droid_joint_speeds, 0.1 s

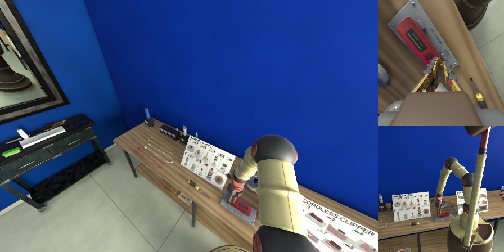R joints 24 14 47 100 0 19 143, 437 -181 70, -1 0 -100, -22 98 0, 14. Torso joints 306. Base. Camera 63 175 1014, 80 -13 -59, -16 -99 0

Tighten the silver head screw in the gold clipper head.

[0.02, 0.02, -0.03, -0.03, -0.05, 0.02, -2.22, 0.90, 0.000, 0.000, 0.000, 0.00]
